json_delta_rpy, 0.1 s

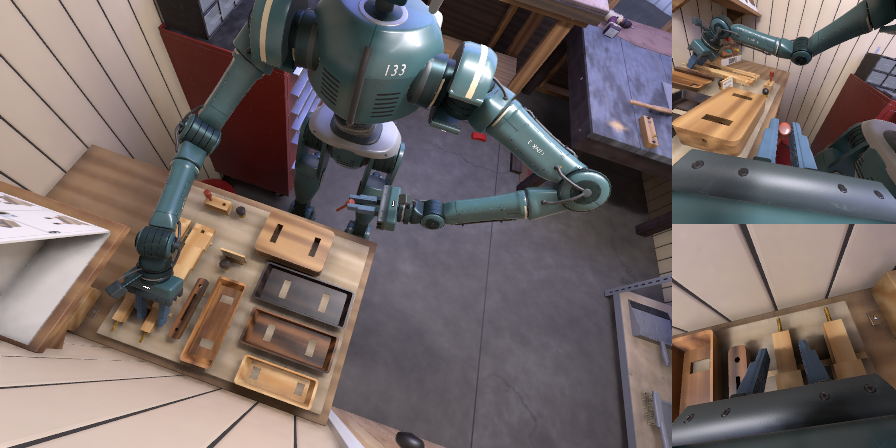R 682 -293 41, 64 -1 -77, -1 -100 0, 42. L 263 68 129, 8 -97 -21, -100 -8 0, 16. Base. Camera 682 63 828, -44 -2 -90, -30 95 12

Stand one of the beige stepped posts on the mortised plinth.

{"right": {"position": {"x": 2.0, "y": -0.5, "z": -2.2}, "rotation": {"roll": 0.0, "pitch": 0.0, "yaw": 0.5}}, "left": {"grip": 0.00}}
